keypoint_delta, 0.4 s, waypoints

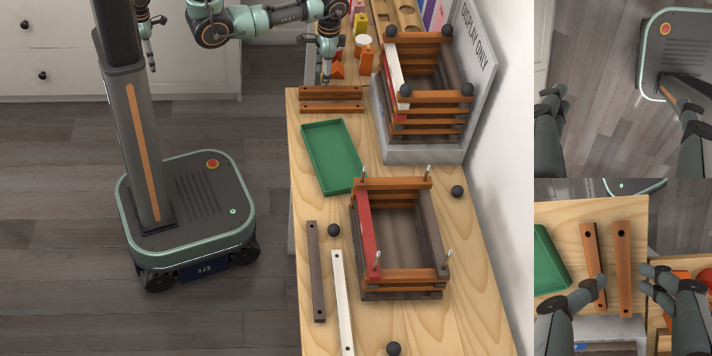R 167 1158 1332, 0 100 0, -2 0 100, 36, tips 0 -27 146, 12 26 147, -12 26 147. L -393 1367 1673, 0 100 0, 35 0 -94, 126, tips 0 75 145, 12 -74 147, -12 -74 147. Base. Camera 2044, 1 77 64, 100 -1 0

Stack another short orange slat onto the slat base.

R520529500499499504499499495t500500500i500500500m500500500 L500500500 B500500500
